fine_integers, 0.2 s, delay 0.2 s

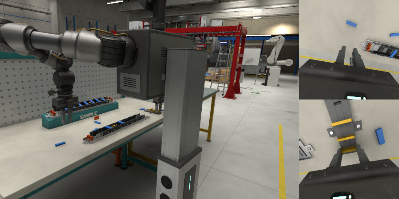R 393 -495 26, 0 0 -100, 11 -99 0, 43. L 352 300 146, 0 0 -100, 11 -99 0, 22. Base. Camera -505 712 476, 62 -75 -23, -76 -64 4
39303,-49518,2564,31327,1768,-50,4313,35245,29992,14559,-31361,-1741,16,2241,0,0,0

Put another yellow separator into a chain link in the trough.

39301,-48627,5623,31329,1760,-30,3383,35252,30014,14550,-31361,-1741,15,2241,6,-2,-2
